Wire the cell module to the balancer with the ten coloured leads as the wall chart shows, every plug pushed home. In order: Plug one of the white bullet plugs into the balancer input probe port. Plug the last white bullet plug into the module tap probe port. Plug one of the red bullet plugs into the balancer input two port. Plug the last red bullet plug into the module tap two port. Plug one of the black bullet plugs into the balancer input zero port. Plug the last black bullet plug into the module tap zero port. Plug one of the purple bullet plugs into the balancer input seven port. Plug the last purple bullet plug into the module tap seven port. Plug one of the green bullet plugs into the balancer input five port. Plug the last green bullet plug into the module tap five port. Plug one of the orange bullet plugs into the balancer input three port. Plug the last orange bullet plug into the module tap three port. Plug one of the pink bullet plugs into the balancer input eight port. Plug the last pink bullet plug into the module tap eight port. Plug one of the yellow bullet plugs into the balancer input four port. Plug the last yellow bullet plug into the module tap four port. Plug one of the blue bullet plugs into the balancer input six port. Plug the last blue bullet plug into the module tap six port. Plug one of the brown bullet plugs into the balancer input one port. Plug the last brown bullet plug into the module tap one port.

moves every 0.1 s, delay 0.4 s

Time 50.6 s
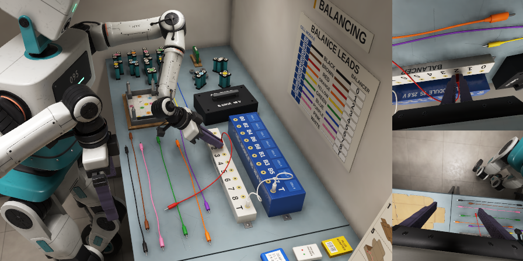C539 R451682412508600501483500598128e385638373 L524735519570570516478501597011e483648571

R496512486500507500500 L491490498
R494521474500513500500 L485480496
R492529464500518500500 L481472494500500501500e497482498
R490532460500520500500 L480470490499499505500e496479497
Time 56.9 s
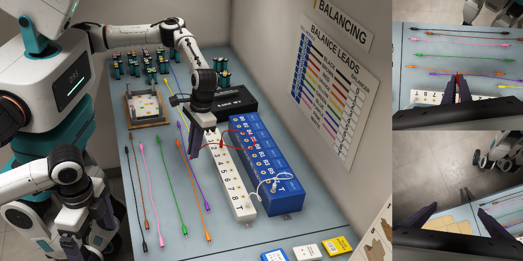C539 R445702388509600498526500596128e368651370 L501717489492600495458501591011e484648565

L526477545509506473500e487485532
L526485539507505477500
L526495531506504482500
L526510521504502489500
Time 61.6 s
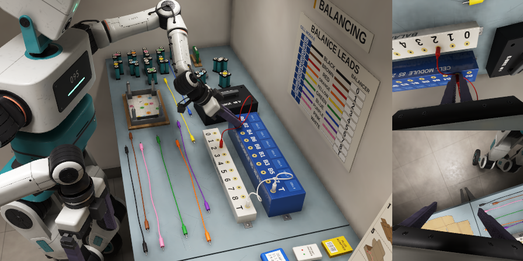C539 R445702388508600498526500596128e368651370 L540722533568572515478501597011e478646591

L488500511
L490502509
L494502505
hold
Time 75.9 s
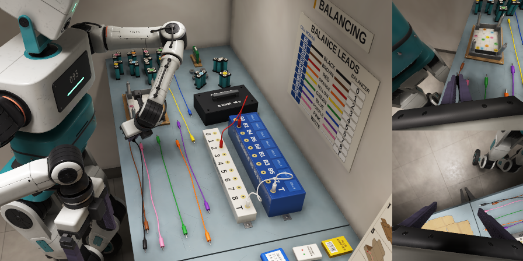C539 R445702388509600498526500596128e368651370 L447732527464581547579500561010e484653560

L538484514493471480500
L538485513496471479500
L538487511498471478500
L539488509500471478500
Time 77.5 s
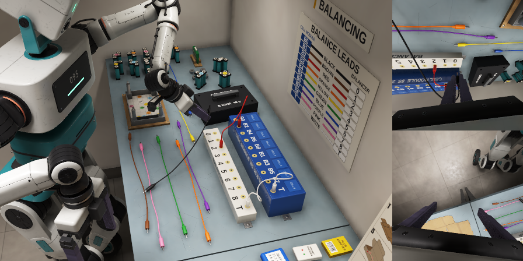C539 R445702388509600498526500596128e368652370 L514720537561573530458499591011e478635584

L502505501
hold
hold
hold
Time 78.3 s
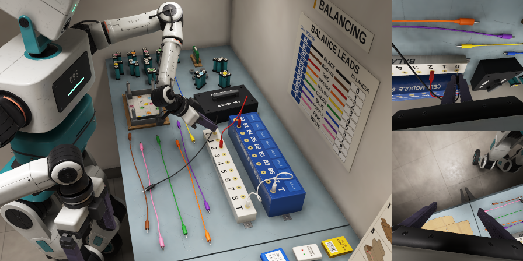C539 R445702388509600498526500596128e368652370 L519731538564571530458500591011e481645582

L500508500
L500507500
L499506500
hold
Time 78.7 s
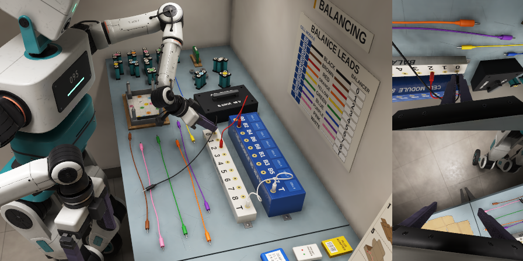C539 R445702388509600498526500596128e368652370 L519732538564571530458500591011e481646582

L500503500
hold
hold
L500501500
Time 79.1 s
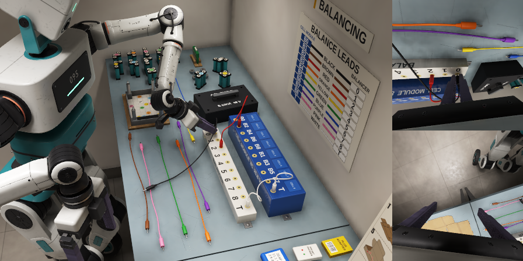C539 R445702388509600498526500596128e368652370 L519734538565570530458500591011e482648581

L500500500500500500511
hold
hold
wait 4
L501498501
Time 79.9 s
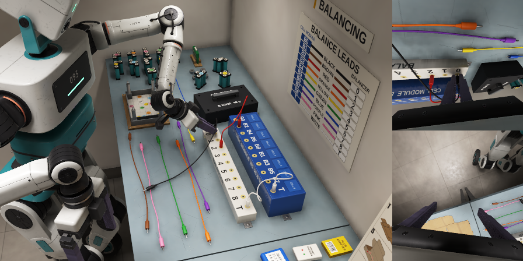C539 R445702388509600498526500596128e368652370 L519734538565570530458500591011e482648581

L502496502
L503496502
L503497502
L501498501
L500499500
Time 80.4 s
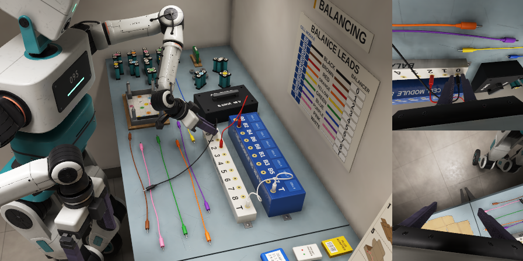C539 R445702388509600498526500596128e368652370 L519734538564570530458500591022e481648581

hold
L500500500500500500479
hold
hold
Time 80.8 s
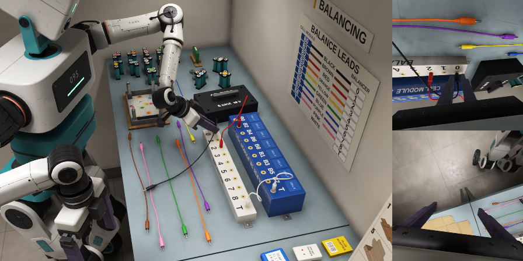C539 R445702388509600498526500596128e368652370 L520733539564570530458500591022e481647583

hold
hold
hold
hold
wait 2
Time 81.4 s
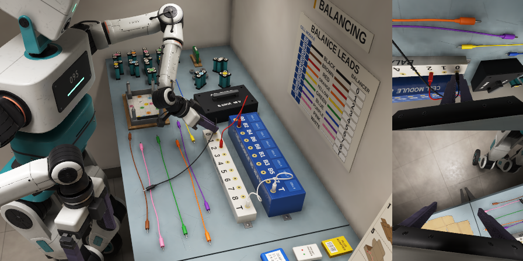C539 R445702388509600498526500596128e368652370 L520733539564570530458500591011e481647583

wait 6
L499501501
hold
L499501501500500500500
hold
hold
L499504501
L499507501
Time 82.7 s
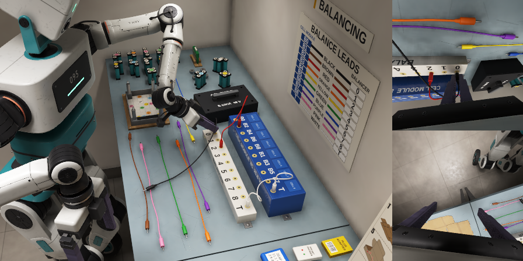C539 R445702388509600498526500596128e368652370 L520733539565570530458500591011e481647583

L499510501
L498513501
L498514501
L498515500
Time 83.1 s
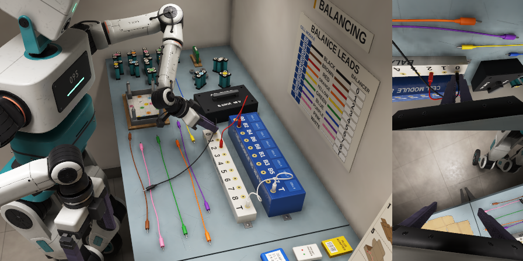C539 R444702388509600498526500596128e368652370 L520733539565570530458501591011e481647583

L498513501e500512504
L498510501e499510507
L499506501e498504507
Re500500500 L499502501
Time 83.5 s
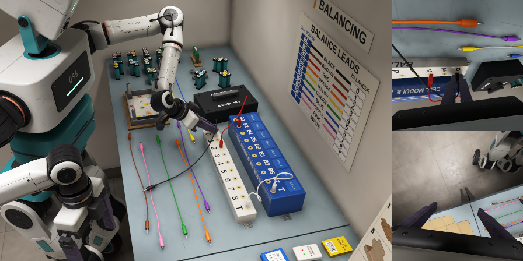C539 R444702388509600498526500596128e368652370 L520734538567568530458501591011e482649582

L499501501
hold
hold
hold
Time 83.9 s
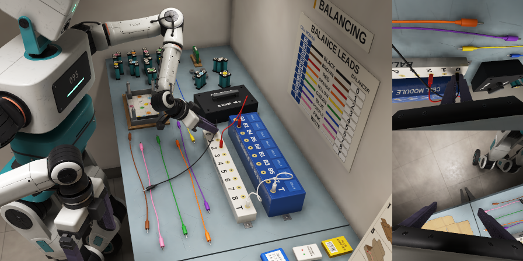C539 R444702388509600498526500596128e368652370 L520734538566569530458501591011e481651583

L499501501500500501514
hold
hold
hold
hold
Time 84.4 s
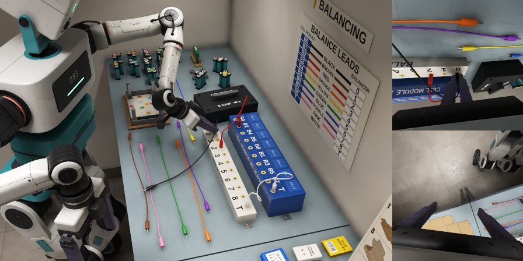C539 R445702388509600498526500596128e368651370 L520734538565570530458501591011e481650584

hold
L500498499
L496495497
L492490496
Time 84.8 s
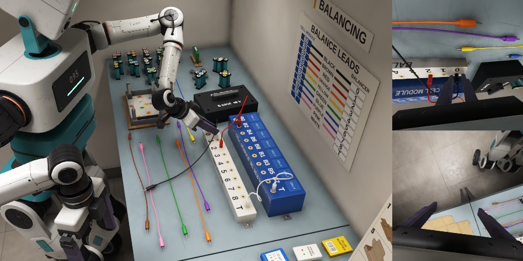C539 R445702388509600498526500596128e368651370 L520735539565570530458500591025e481650584

L487480493
L482472491500500501500
L479470486499501504500
L477473481497502509503
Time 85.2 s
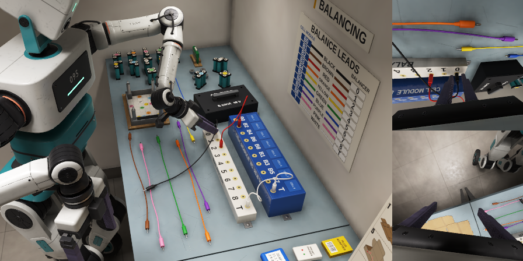C539 R445702388509600498526500596128e368651370 L518733538565570530458500591025e481650584

L473481472493503517500
L468489463489504525504e497490501
L465493457488505529500
L464496453488505532500
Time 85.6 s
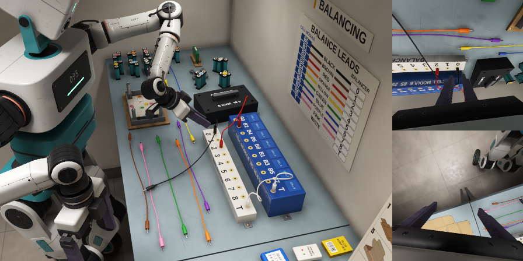C539 R445702388509600498526500596128e368651370 L510721533562574528459500591025e481645583

L464501452488506533500
L464506452488506533500
L463512453488505533500
L464516454489505533500
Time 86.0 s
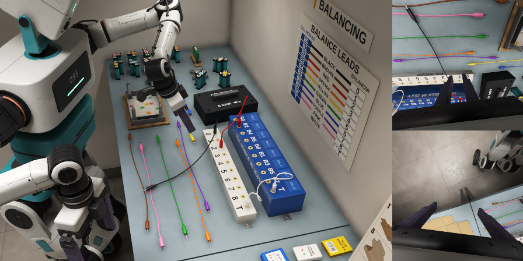C539 R444702388509600498526500596128e368652370 L495716517531594512466499594029e480641583

L465519456491506532500e505535467
L467521458492506530500
L474523467494504524500
L483524478496502516500
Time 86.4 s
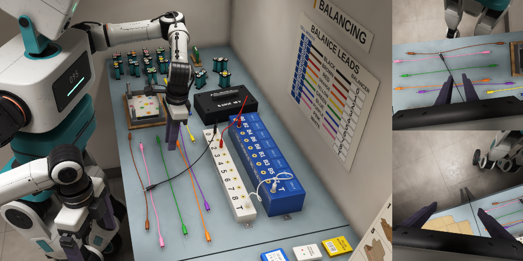C539 R445702388509600497526500596128e368651370 L479719496480598495474499597029e483650575

L492520489498501508500
L497515497
L500508500
L501503500
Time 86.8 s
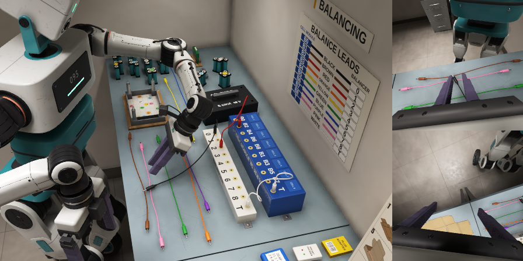C539 R445702388509600497526500596128e368652370 L466729480441580490482499598029e483666560

hold
hold
hold
hold
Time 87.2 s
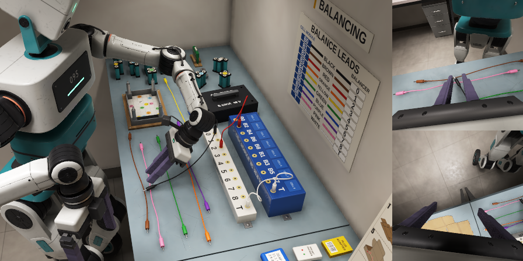C539 R445702388509600498526500596128e368652370 L464734478438578490483500599029e482673556

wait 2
L501499500
hold
L500500499
hold
L499501500500500500509
L499507499499500501500
L499514498499500502513
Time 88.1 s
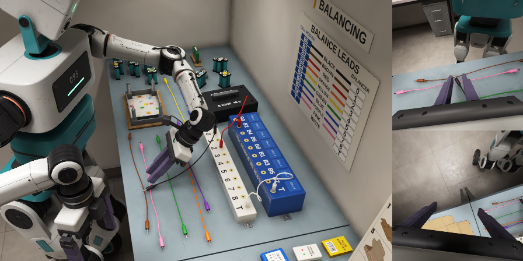C539 R445702388509600498526500596128e368652370 L465734478438578489483500598029e482672556

L498521498
L498524498500500501500
L499518499
L500510500
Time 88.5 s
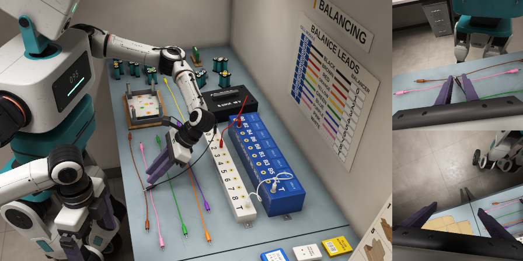C539 R444702388509600498526500596128e368652370 L464735478438577489483500598029e482673556

L500505500
hold
hold
L500500500500500500460
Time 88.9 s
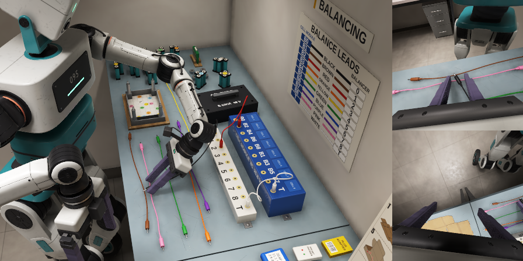C539 R445702388509600498526500596128e368652370 L464744477436576489483500599042e480679553

L500500500500500500460
L500500500500500500460
hold
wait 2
L500498500
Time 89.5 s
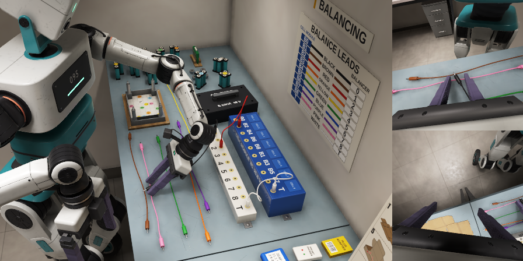C539 R445702388509600498526500596128e368652370 L464745477436576489483500599042e480679553

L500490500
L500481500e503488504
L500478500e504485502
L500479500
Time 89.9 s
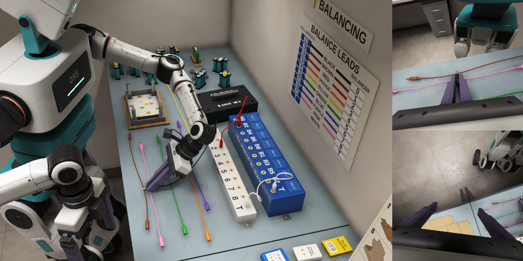C539 R445702388509600498526500596128e368652370 L464745477436576489483500599011e480679553

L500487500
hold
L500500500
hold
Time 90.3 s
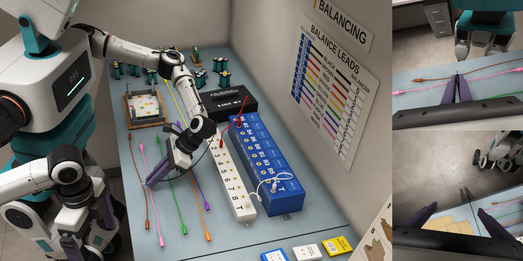C539 R445702388509600498526500596128e368651370 L464738477437576489483500598011e481675554

hold
L505497506501499496500
L512492513502498491500
L521485523503497484500
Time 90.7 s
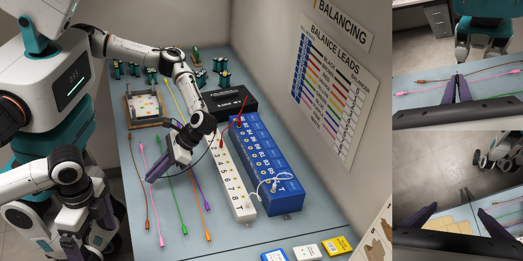C539 R445702388509600498526500596128e368651370 L464735477436576489483500599011e482673554

L529480531505496477500
L534476536506496473500
L536475539508496472500
L537475540509495472500e495462526
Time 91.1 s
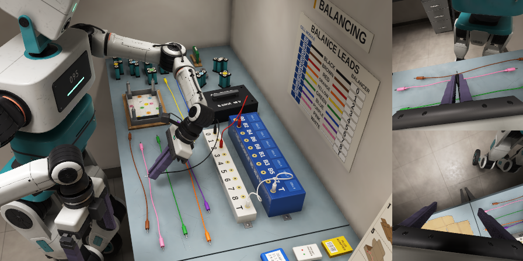C539 R445702388509600498526500596128e368651370 L467733481444582489481500598011e483670558

L536475539509495472500e492462524
L536474539509495472500
L537474539510495473500
L537474539511495473500
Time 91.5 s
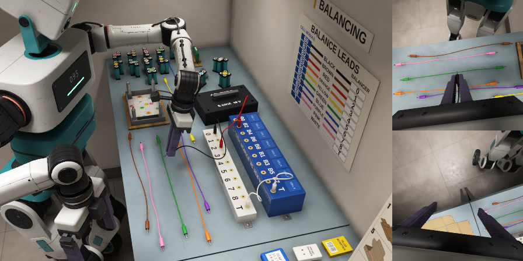C539 R445702388509600498526500596128e368651370 L483722497484599495474501597011e483654573

L537475540511495472500
L536475539512495472500
L536476538512495474500e495487504
L535484534511496477500e497492503
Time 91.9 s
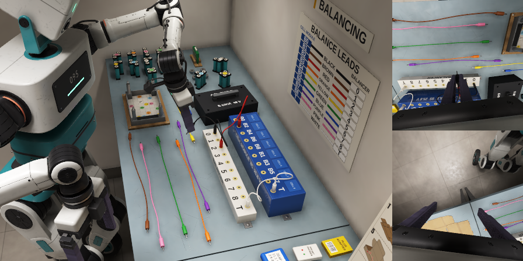C539 R445702388509600498526500596128e368652370 L500711514526596508467501594011e480640583

L533494529509497482500e499500503
L530509522505498489500e501508503
L528521515502498495500e503513503
L526528511e504516501
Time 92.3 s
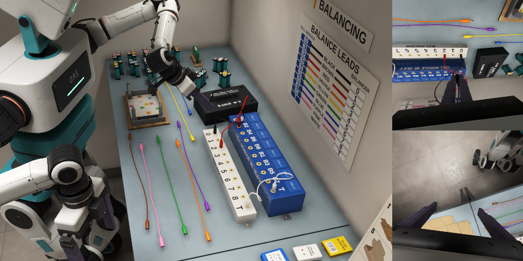C539 R445702388509600498526500596128e368651370 L516700531561575526460501592011e477634587

L523529508e504516501
L518526506500501500500e503513502
L514522505
L509515503
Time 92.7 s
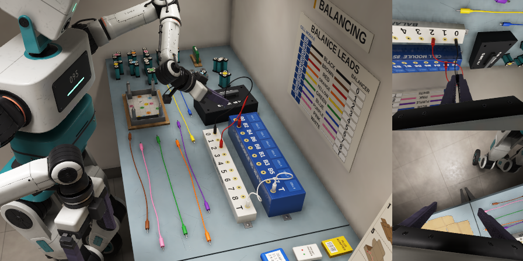C539 R445702388509600498526500596128e368651370 L529705540570563533457501590011e477636588

L505508502
L501504500
hold
hold
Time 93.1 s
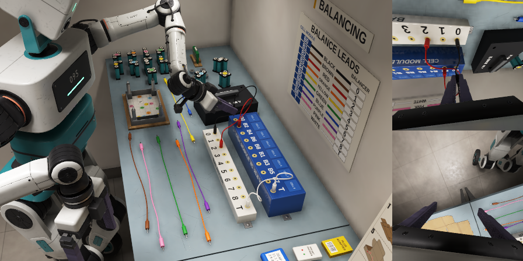C539 R445702388509600498526500596128e368651370 L537716542570563532458501591011e479642588

L500499500
hold
hold
hold
L499495503500498500500
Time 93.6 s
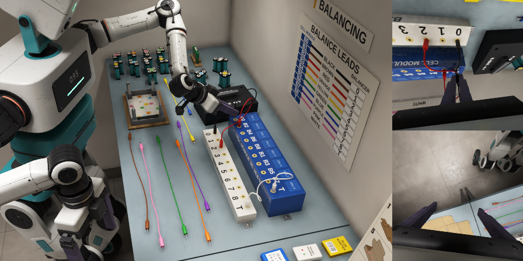C539 R445702388509600498526500596128e368651370 L538718543570563532458501591011e479644588

L498489507500496500500
L498483510500493500500
L497479512500491500500
L497477512500490500500e498488497
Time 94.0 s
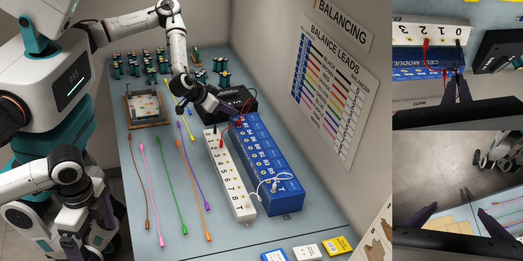C539 R445702388509600498526500596128e368651370 L538717543570563533458501591011e479644588

L498479510501490500500
L501486499501493499500
L503493487500496499500
L504497484500498500500
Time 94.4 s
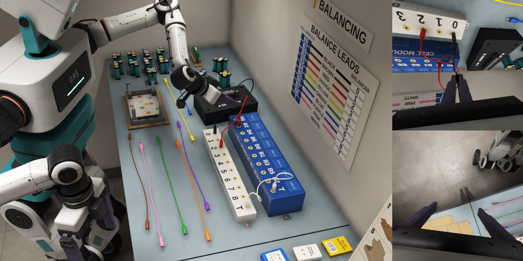C539 R445702388509600498526500596128e368651370 L537709547566563540448501585011e478641589

L504499486
L502500492
hold
hold
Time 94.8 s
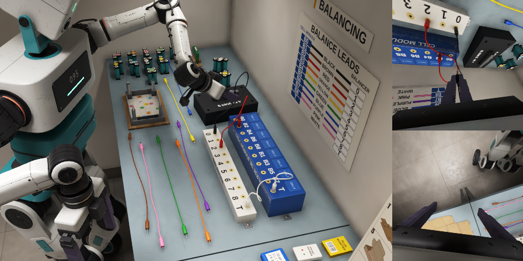C539 R445702388509600498526500596128e368651370 L537704545563563546440501580011e479638585

L501504498500502500500
L501509495500504500500
L501515493500507500500
L502519493500509500500
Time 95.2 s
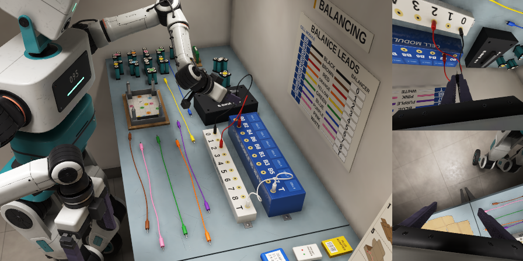C539 R445702388509600498526500596128e368651370 L538704542562563546440501580011e480638581

L501520496500509500500e500506505
L500518499500509500500e498503510
L499513504499507500500
L498509507499504500500
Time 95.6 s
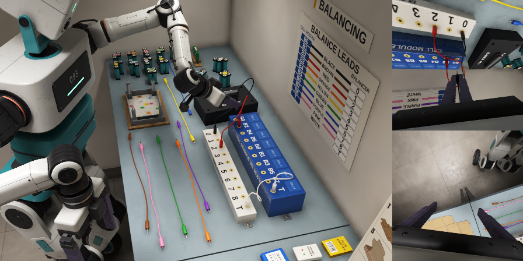C539 R445702388509600498526500596128e368651370 L538709540566563541446501584011e480640581

L498505507500502500500
L499502506
L500501503
hold
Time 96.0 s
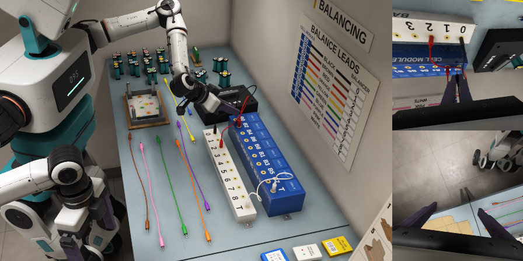C539 R445702388509600498526500596128e368651370 L538715541570563533457501590011e480642585

hold
hold
hold
L500501500
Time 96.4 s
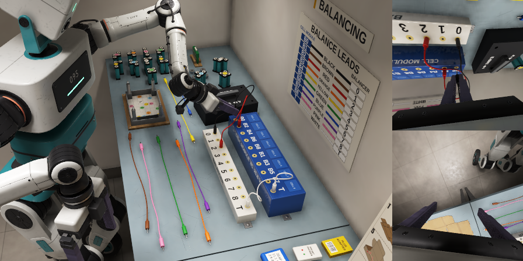C539 R445702388509600498526500596128e368651370 L538717543571563532458501591011e479643588

L500503500
L501506501
L501507501
L501508500
L501508500
L500507500
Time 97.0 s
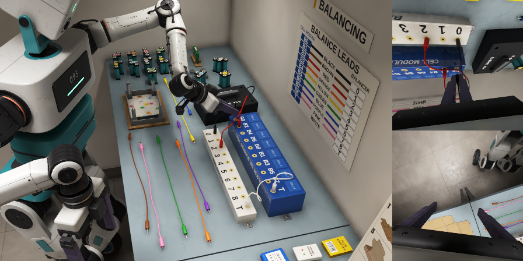C539 R445702388509600498526500596128e368651370 L538717542571563532458501591011e479644588

L499506500
hold
hold
hold
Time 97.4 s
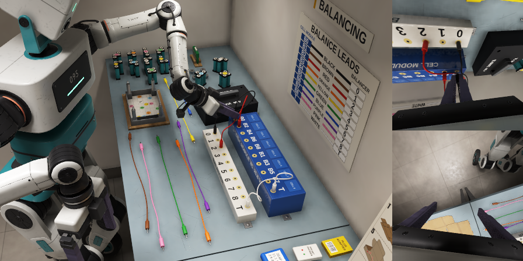C539 R445702388509600498526500596128e368651370 L539720543571562533457501590011e480646587

hold
L500504500
L500506500
L500506500
